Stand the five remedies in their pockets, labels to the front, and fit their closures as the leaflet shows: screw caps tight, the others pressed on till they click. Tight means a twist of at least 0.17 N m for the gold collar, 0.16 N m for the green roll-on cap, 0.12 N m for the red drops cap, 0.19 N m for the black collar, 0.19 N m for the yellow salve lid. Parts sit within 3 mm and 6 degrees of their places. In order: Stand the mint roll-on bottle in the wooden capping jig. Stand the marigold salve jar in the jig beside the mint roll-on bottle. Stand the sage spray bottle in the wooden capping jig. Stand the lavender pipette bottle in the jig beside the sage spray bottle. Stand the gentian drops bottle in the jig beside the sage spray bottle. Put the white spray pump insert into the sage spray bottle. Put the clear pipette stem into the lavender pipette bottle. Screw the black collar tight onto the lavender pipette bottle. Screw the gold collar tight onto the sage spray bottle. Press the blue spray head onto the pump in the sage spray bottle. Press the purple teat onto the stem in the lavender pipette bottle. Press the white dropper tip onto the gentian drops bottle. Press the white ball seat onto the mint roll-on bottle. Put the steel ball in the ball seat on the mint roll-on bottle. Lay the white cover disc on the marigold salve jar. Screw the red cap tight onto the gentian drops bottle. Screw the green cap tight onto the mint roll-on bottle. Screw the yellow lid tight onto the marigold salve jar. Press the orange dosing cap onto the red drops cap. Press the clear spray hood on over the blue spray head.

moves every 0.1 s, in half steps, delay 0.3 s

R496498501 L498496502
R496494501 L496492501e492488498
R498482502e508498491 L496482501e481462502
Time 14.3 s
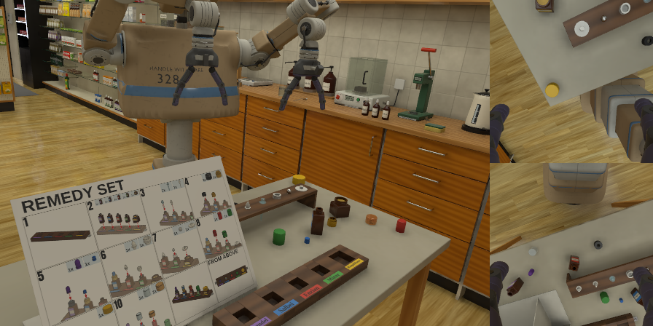C519 R471555536500600500593500537126t500426646i500574647e415477546 L550559568500600500407500462126t500575646i500426647e563480621

R497466504e511490486 L497466504e474442505
R495456503e511480488 L497454504e473432505
R496446501e511472494 L496444501e471430504
R496448501e511470498 L496446501e477438502
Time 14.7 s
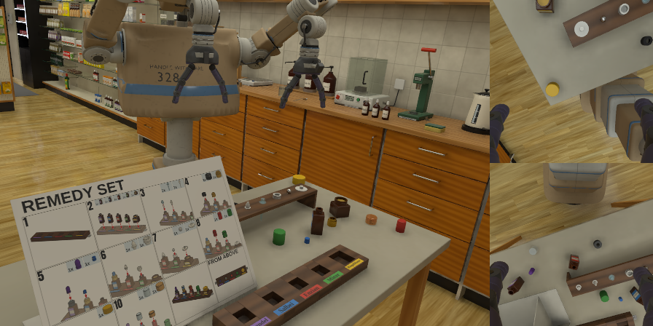C519 R471551536500600500593500537126t500426646i500574647e416476545 L550555568500600500407500463126t500575646i500426647e560473622

R497456504e509468498 L498452502e488448500
R497458504e506464499 L498456502e496456497
R498456502e504460501 L498456502e499458496
R496458501e504460501 L497458504e501460496
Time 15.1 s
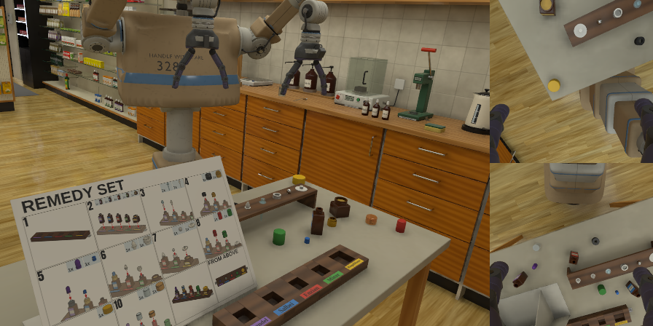C519 R471539536500600500593500537126t500426646i500574647e417469543 L550544568500600500407500463126t500575646i500426647e555459623

R495456503e502460500 L495456503e501460496
R495462503e502462498 L496460501e502462492
R496472501e503470495 L496472501e504470491
hold
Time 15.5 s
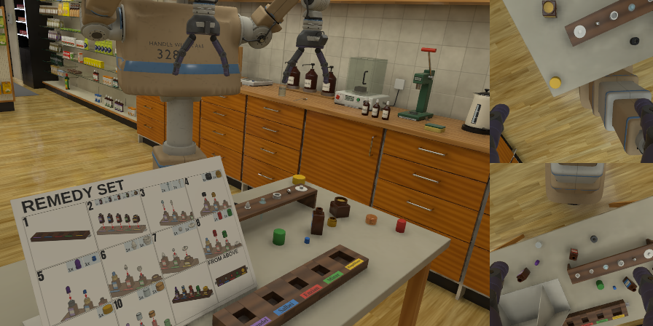C519 R471531536500600500593500537126t500426646i500574647e417460543 L550536569500600500407500463126t500575646i500426647e555449623

hold
L498496502
hold
hold
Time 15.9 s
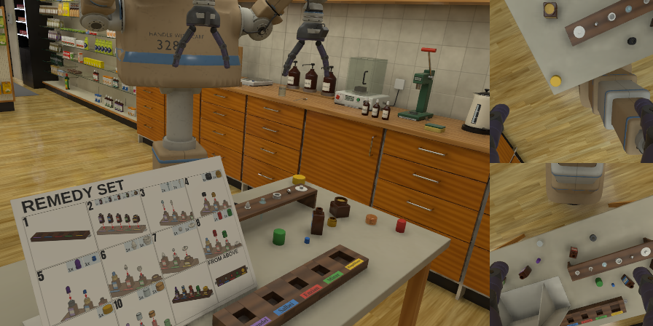C519 R471528536500600500593500537126t500426646i500574647e417456542 L550533568500600500407500463126t500575646i500426647e556446623

B501499501
B505495510
B512489526
B519481542
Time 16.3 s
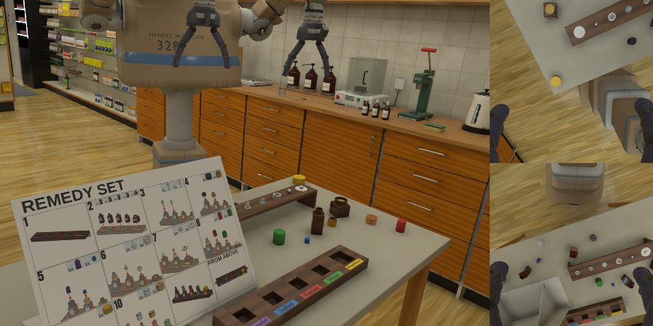C519 R471528536499600500593500538126t500426646i500574647e417456542 L550532569500600500407500462126t500575646i500426647e556445623

B526475555
B530473562
B533470567
B531471565
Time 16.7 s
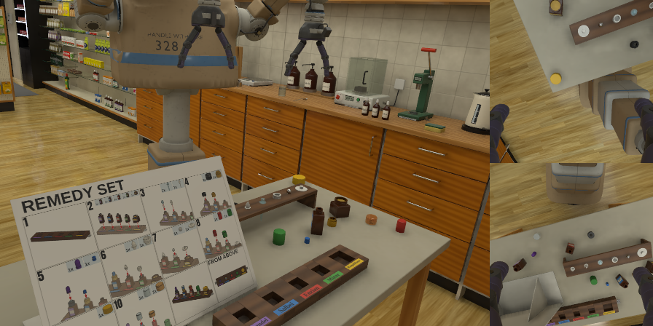C519 R476528530499600500588500548126t500426646i500574647e422456529 L551532571500600500412500452126t500575646i500426647e550445625

B528474560
B523479547
B516484533
B508492516
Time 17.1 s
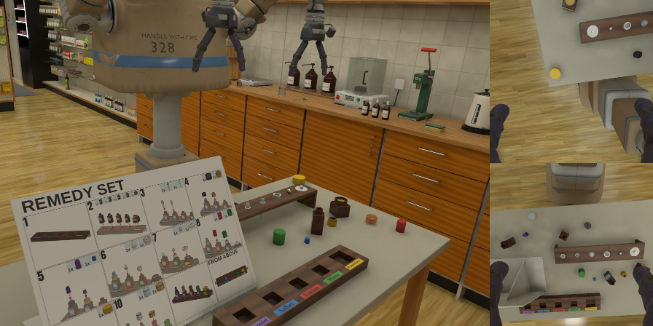C519 R487528520499600500577500564126t500426646i500574647e434456511 L552533575500600500423500436126t500575646i500426647e542446630

hold
hold
hold
hold
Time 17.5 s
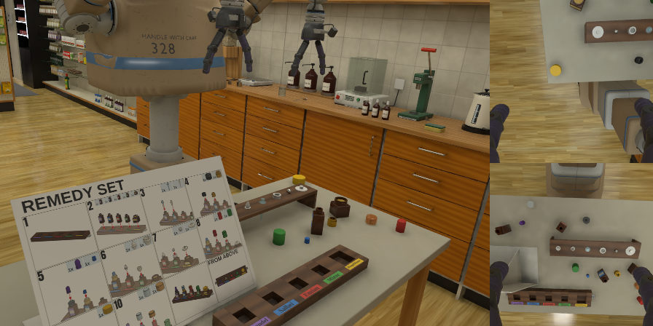C519 R491528518500600500573500568126t500426646i500574647e438456505 L553532577500600500427500431126t500575646i500426647e538445631

hold
hold
hold
hold
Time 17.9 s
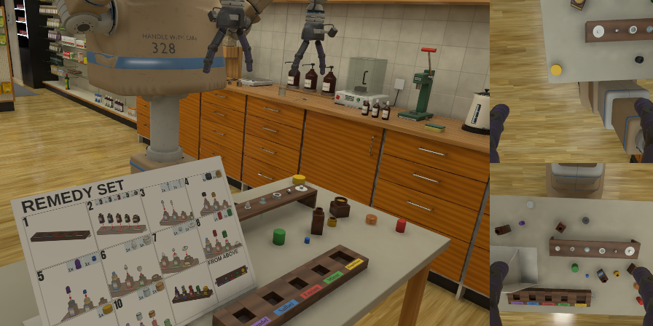C519 R491528518499600500573500568126t500426646i500574647e438456505 L553533577500600500427500432126t500575646i500426647e538445630

hold
R489510494500502500500t500503500i500497500
R481526482500504500500t500512500i500488500e489504475
R473544470500508500500t500512500e479504461
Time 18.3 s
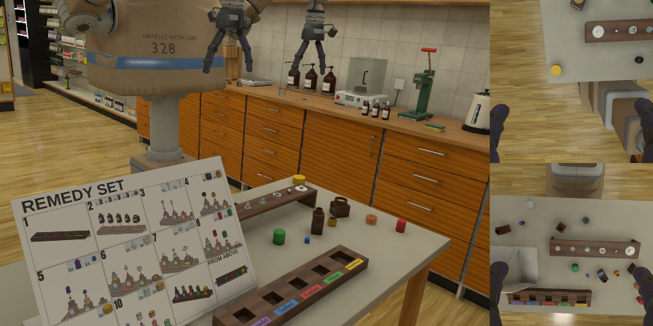C519 R491528518499600500573500568126t500426646i500574647e438456505 L553532577500600500427500432126t500575646i500426647e538445630

R465560462500512498500t500510499i500490499e475510452
R456576454500516498500t500507500i500490500e473524442
R449586447500520500500t500505500i500489500e475540434
R446590442500522500500t500505500i500488500e475552430
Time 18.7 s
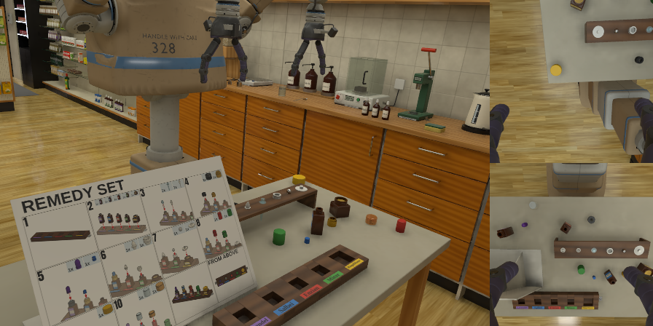C519 R485540511500600500578500563104t500440646i500560647e434457497 L553533577500600500427500432126t500575646i500426647e538445630

R445592440500520500500t500506500i500489500e473556433
R445592440500520500500t500507500i500488500e470558439
R445590440500520500500t500508500i500488500e467566442
R443590438498520498500t500508500i500488500
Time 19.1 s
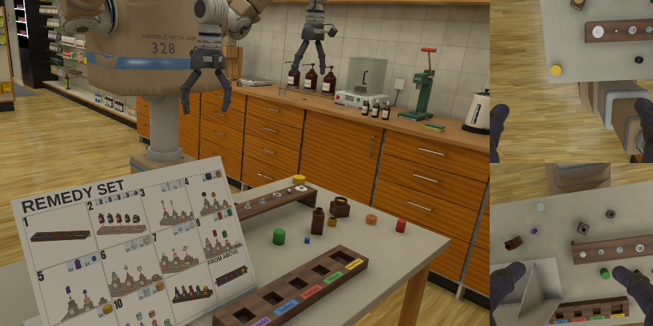C519 R475558500499600500586500551085t500446646i500548647e428468482 L553532577500600500427500432126t500575646i500426647e538445630

R442586435498520498500t500508500i500495500
R440584433500520500500t500508500i500495500
R439584430500522500500t500508500
R437580428498520500500t500502500i500495499
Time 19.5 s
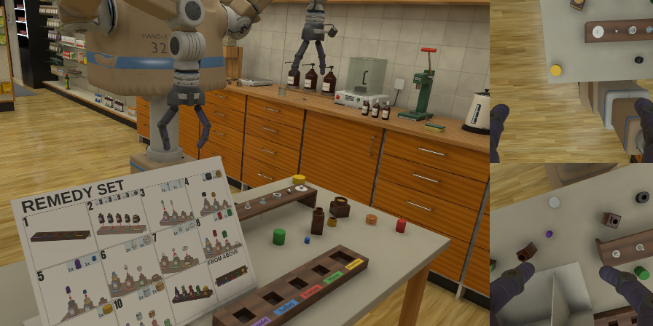C519 R462580484500600500593500536062t500457646i500535647e419481470 L553532577500600500427500432126t500575646i500426647e539445630

R435574426498520500500t500510498i500482496
R432566423498520498500t500503499i500496499
R430560421498520498500t500513498i500487497e434554483
R427550418498520500500t500500501i500510502e435552489
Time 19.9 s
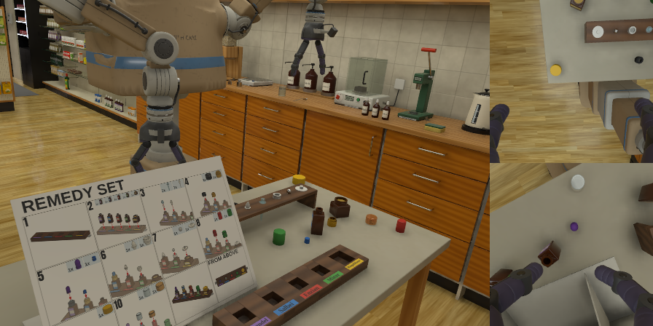C519 R449598468499600501598500521042t500466645i500524645e408494463 L553532577500600500427500432126t500575646i500426647e539445630

R424540413498522500500
R429526418498520500500
R437516430498518500500
R450512443498514500500i500501500
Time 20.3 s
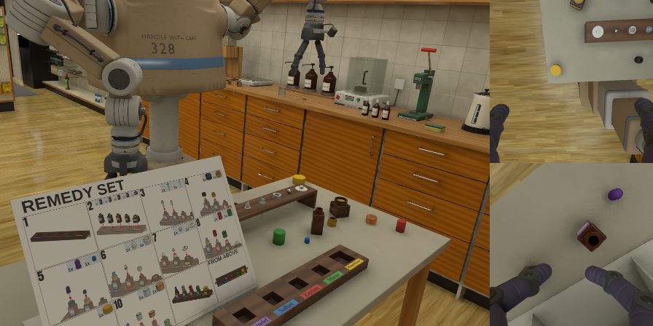C519 R435608451500600500600500507043t500469646i500528646e393504460 L552532577500600500427500432126t500575646i500426647e538445630

R460514455498510500500
R477516473
R489516492500502500500
R498508500
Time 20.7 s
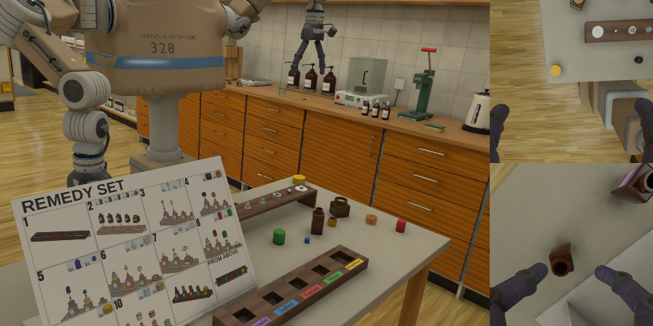C519 R423613437500600500600500496049t500467646i500532647e387507460 L552532577500600500427500432126t500575646i500426647e539445630

hold
hold
hold
hold
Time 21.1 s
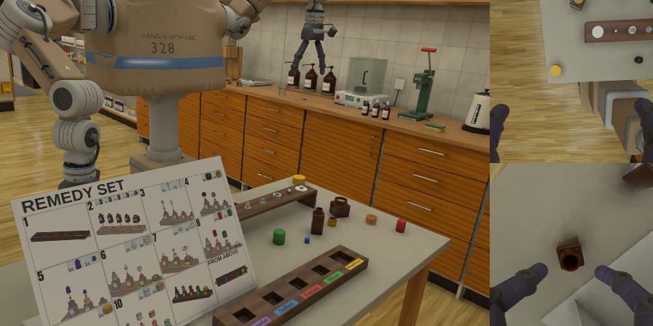C519 R422615436500600500600500495049t500467646i500532647e388509460 L552532577500600500427500432126t500575646i500426647e539445630

R498498502
R497500504498484500500
R496502507498454500500
R496510509500452500500t500502500i500497500
R499524506500474500500t500509498i500487497
R497532504t500503499i500495499
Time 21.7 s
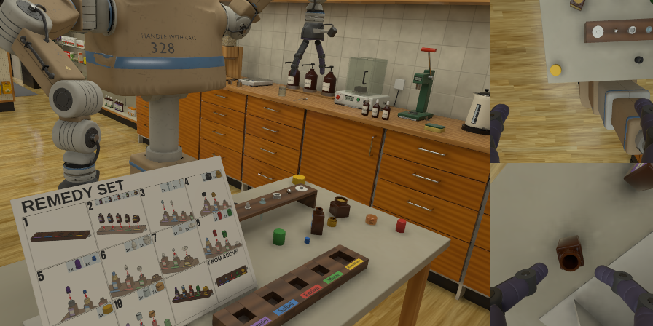C519 R422615437500600500600500505049t500467646i500532647e387508460 L552532577500600500427500432126t500575646i500426647e539445630

R500532502t500510498i500486497
R499528504t500503501i500498501
R499518504i500503501
R500508502t500501500i500498500
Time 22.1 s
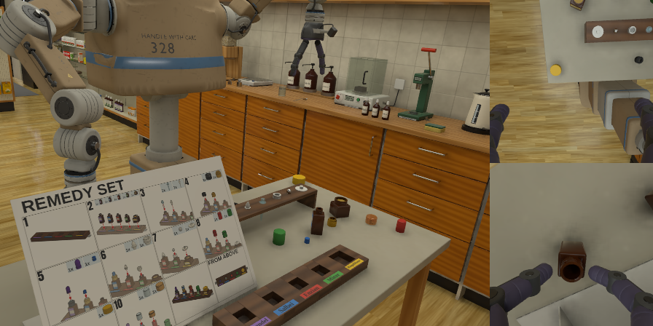C519 R422622437500600500597500523033t500474645i500523645e390513461 L552532577500600500427500432126t500575646i500426647e539445630

R500502502t500509497i500485496
Rt500517494i500473490
Rt500518494i500474490
Rt500519493
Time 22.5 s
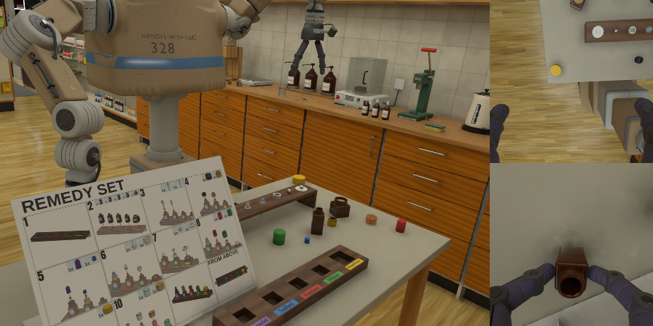C519 R422626437500600500597500522030t500476645i500523646e391515461 L552532577500600500427500432126t500575646i500426647e539445630

R500494502i500475490
R499486504i500474489
R499474504500498500500
R504456513500494500500
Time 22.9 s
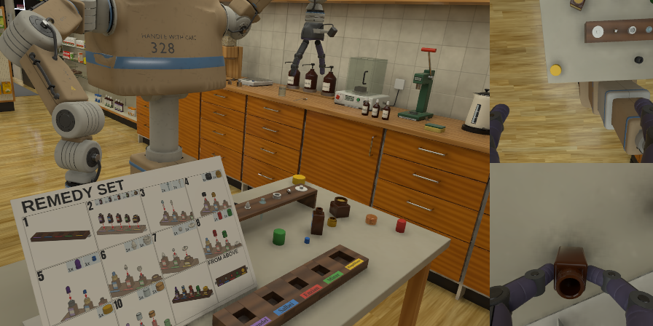C519 R422626437500600500597500522026t500478645i500520645e391515461 L552532577500600500427500432126t500575646i500426647e539445630

R511436529500488500500
R520426551500482500500
R532424574500476500500
R542432594502472500500
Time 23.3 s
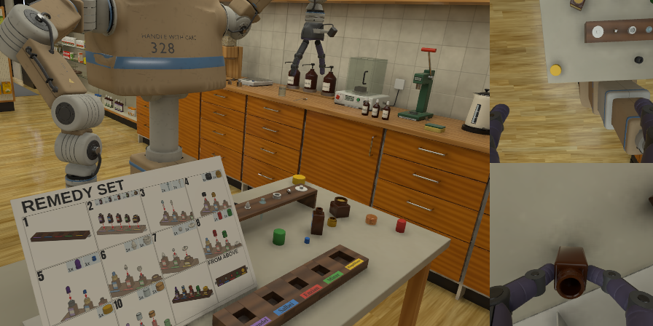C519 R423619439500600499597500525026t500478645i500520645e387509460 L552532577500600500427500432126t500575646i500426647e539445630

R546446605502470502500
R551460612502470502500e553478500
R552474617502470500500
R549484612502470500500
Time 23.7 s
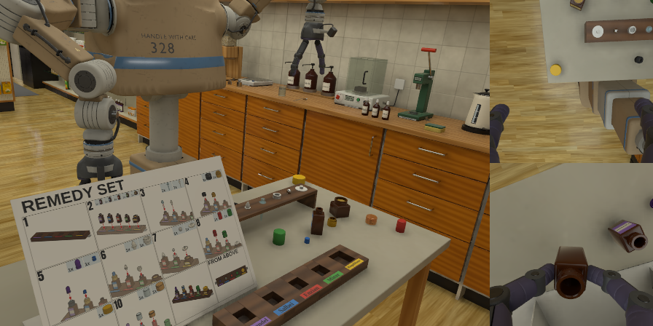C519 R430604455501600499590499543026t500478645i500520645e387501460 L552532577500600500427500432126t500575646i500426647e539445630

R543492602502472500500
R537496589502472500500
R530496571502472500500
R520498551500476500500e552498517
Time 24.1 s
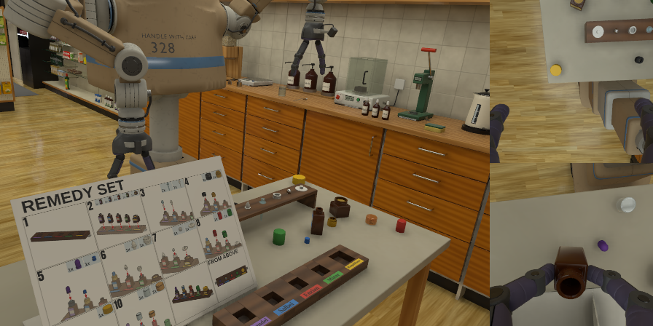C519 R441600479500600499579500562026t500478645i500520645e402500461 L553532577500600500427500432126t500575646i500426647e539445630

R513498537500482500500
R506496522502490500500
R502496509
hold
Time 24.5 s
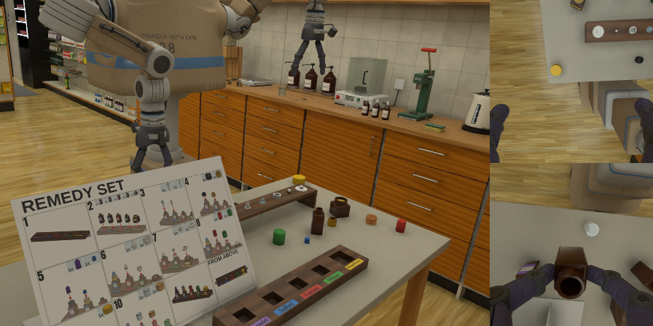C519 R447600493500600499565500576026t500478645i500520645e414500465 L553533577500600500427500432126t500575646i500426647e538446630

hold
hold
hold
hold
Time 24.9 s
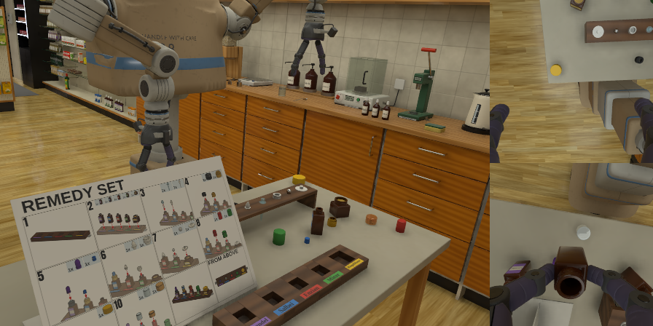C519 R448599495500600500563500577026t500478645i500520645e415500465 L553532577500600500427500432126t500575646i500426647e538446630

R496496501
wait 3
B501500502
B502500508
B503501517
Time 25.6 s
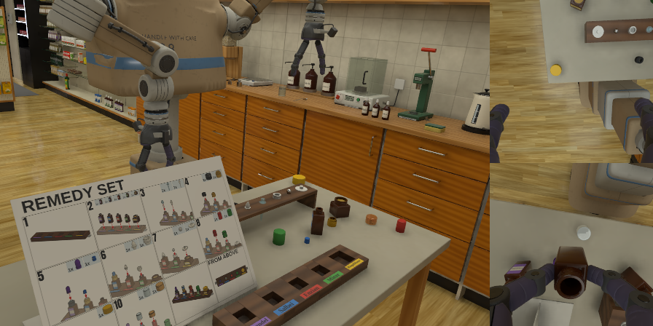C519 R448599495500600500563500577026t500478645i500520645e414500465 L553532577500600500427500432126t500575646i500426647e538446630

B505501527
B507502536
B509502543
B511502551
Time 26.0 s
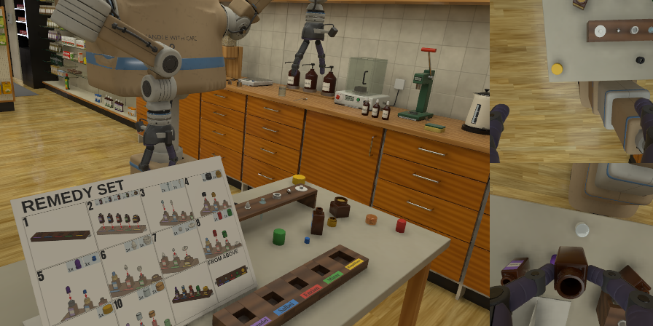C519 R453599494500600500559500580026t500478645i500520645e421500463 L554532582500600500431500428126t500575646i500426647e537446634

B512503559
B513504565
B514504569
B515504575
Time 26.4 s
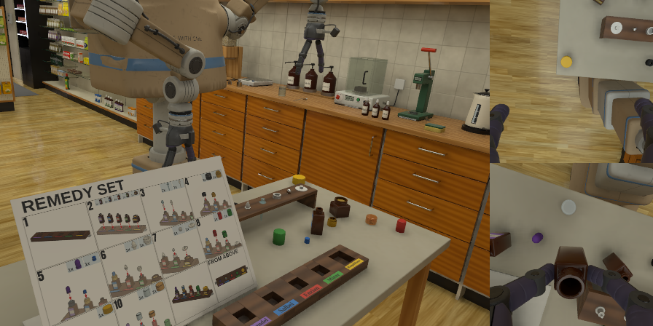C519 R468599495500600500549500587026t500478645i500520645e444500460 L556532595500600500441500420126t500575646i500426647e532446647

B515504577
B516505581
B517505582
B516504580
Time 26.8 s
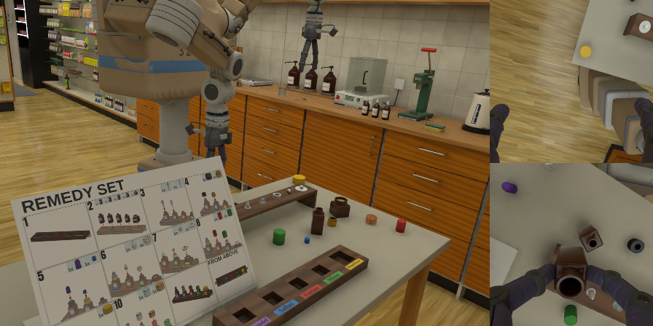C519 R492599502500600500529500596026t500478645i500520645e477500462 L557532618500600500459500409126t500575646i500426647e522446664

B516504580
R496496499 B516505579
B515505574
B514504569
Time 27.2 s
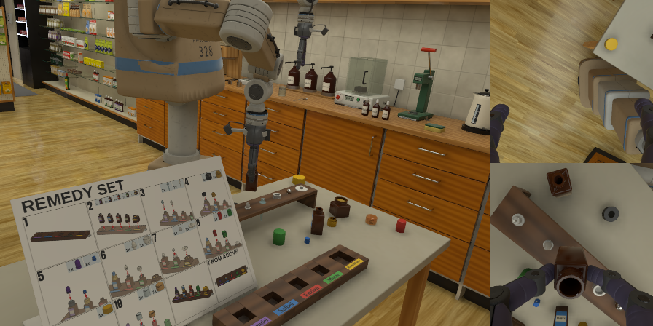C519 R520599517500600500501500600026t500478645i500520645e512500473 L550532646500600500486500401126t500575646i500426647e506446679

R498498500500500498500 B512503564
B511503557
B510503551
B509502544
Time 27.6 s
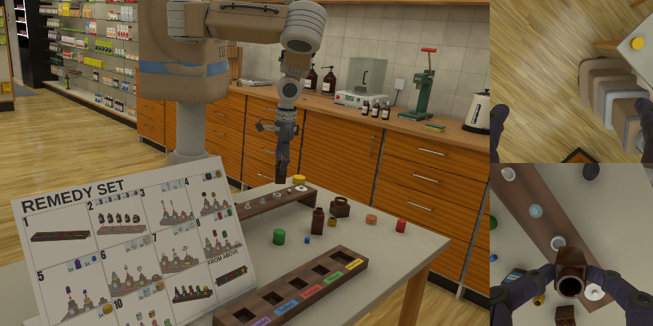C519 R536599532500600500482500598026t500478645i500520645e539500489 L542533665500600500505500400126t500575646i500426647e490446689

B507501535
B505501526
B504501518
R496496497
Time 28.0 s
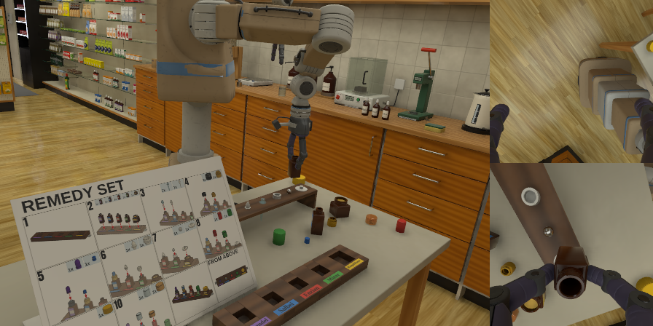C519 R546599545500600500468500595026t500478645i500520645e555500501 L532532677500600500519500402126t500575646i500426647e479446694

hold
hold
hold
hold
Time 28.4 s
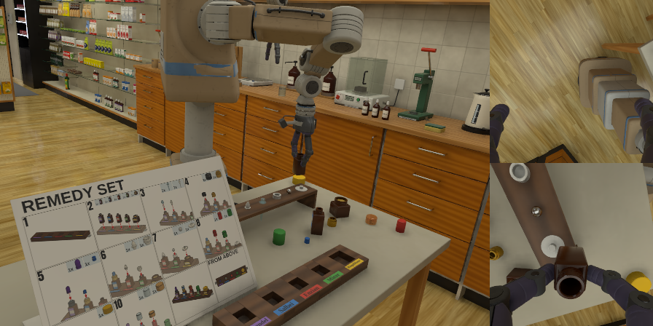C519 R549599549500600500464500593026t500478645i500520645e558500505 L529532681500600500524500403126t500575646i500426647e476446694

R498498500
hold
hold
R497498483500510500500
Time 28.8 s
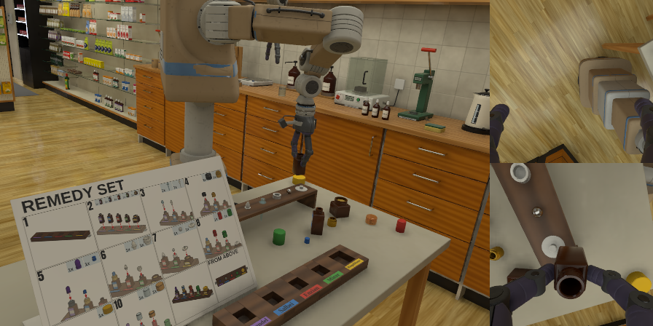C519 R549599549500600500464500593026t500478645i500520645e558500505 L529532680500600500523500403126t500575646i500426647e476446694

R499498465500522500500
R499500443500540500500
R501500423500558500500
R499500402500574500500
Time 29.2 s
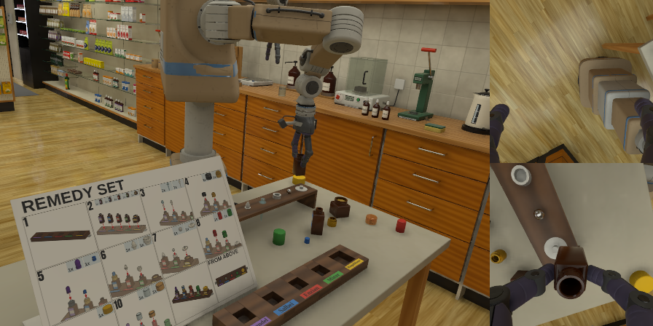C519 R549599545500600500472500596026t500478645i500520645e557500501 L529532681500600500523500403126t500575646i500426647e476446694

R501502386500582500500
R502502380500584500500e439496386
R500500378500584500500e427492396
R502500380498584500500
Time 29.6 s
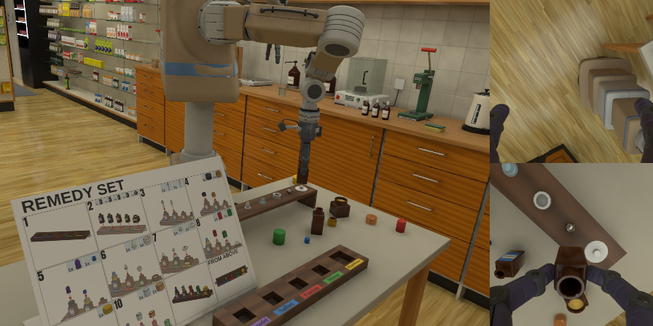C519 R550600525500600500523500597026t500478645i500520645e550501480 L529532680500600500523500403126t500575646i500426647e476446694

R502500380498584500500
R500498380500584500500
R500498378500586500500
R500498378498586500500
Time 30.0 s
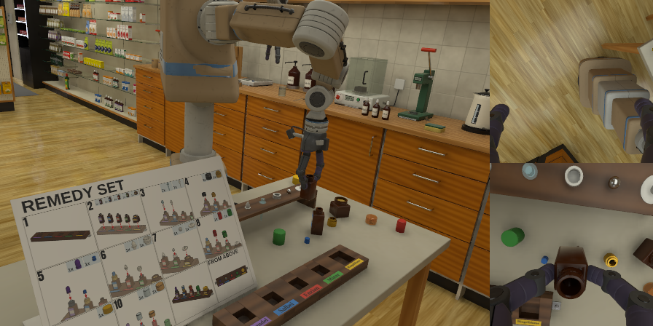C519 R551601499500600500577500564026t500478645i500520645e532501458 L529532680500600500523500403126t500575646i500426647e476446694

R501500382498582500500
R501508382498584500500
R502518388498582500500
R502530400498582500500
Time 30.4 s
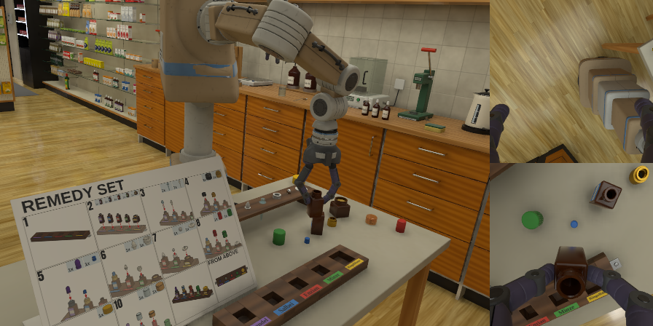C519 R551601468500600500600500496026t500478645i500520645e513502447 L529532680500600500523500403126t500575646i500426647e476446694

R500538418496578499500
R501542443496562499500
R499542465498546500500
R499532485498526498500
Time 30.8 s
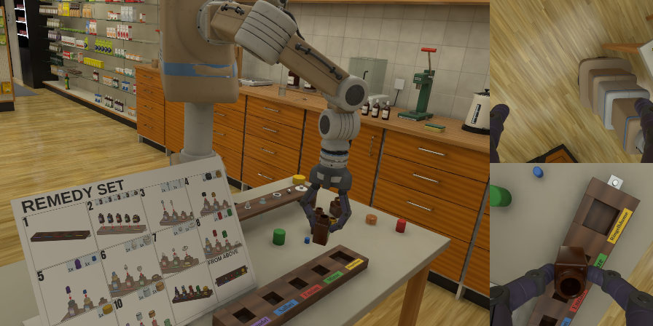C519 R552608450499600500584501445026t500478645i500520645e510504446 L529532680500600500523500403126t500575646i500426647e476446694

R497524495498512498500
R498510500
R498500502
hold
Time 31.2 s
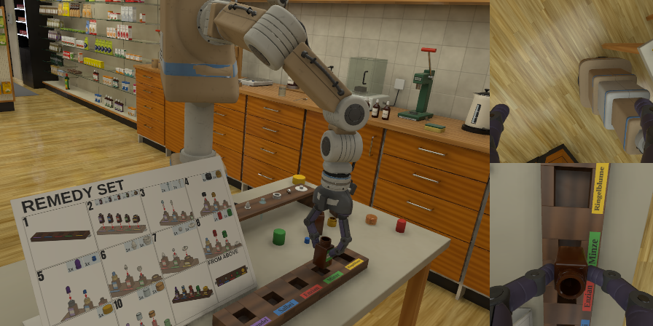C519 R552616444499600500568500427026t500478645i500520645e514506447 L529532680500600500523500403126t500575646i500426647e476446694

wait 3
R497496504
R497496505
hold
hold
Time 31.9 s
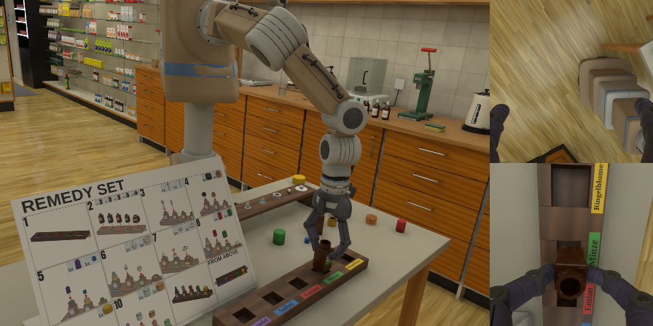C519 R552617444499600499569500427026t500478645i500520645e514506448 L529532680500600500523500403126t500575646i500426647e476446694

hold
R499500504500500498500
R498506508503500496500
R497514505
R496516501
